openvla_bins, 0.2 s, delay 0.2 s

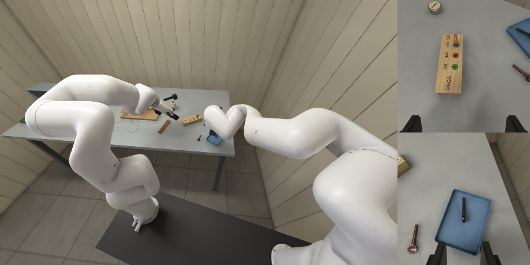R 102 -18 786, 17 21 96, 95 24 -22, 36. L -162 -124 875, 55 34 76, 44 66 -61, 82. Camera 706, 0 -68 -73

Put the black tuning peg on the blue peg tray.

done
